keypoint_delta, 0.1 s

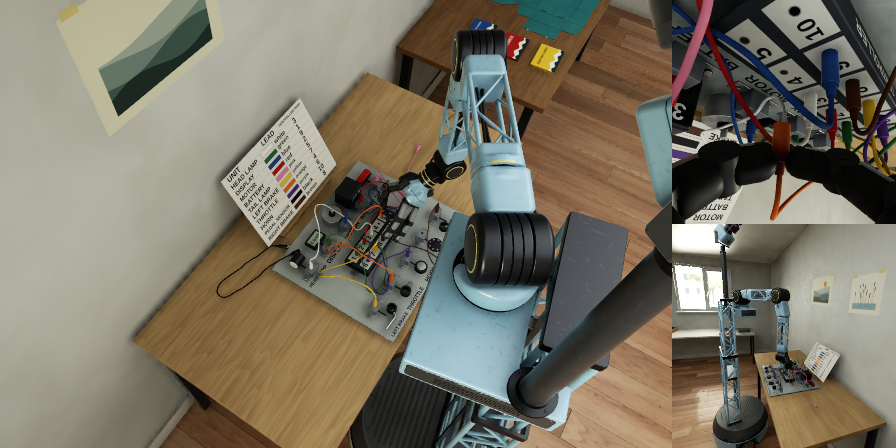R 162 1538 997, -69 70 -20, 30 2 -95, 4, tips 0 -17 159, 30 94 177, 0 11 161, -30 93 177. Base. Camera 1657, 0 85 53, 100 0 0

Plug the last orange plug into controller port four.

R499518501499497492496496501t500509495i500499500m500487492r500499500 B500500500
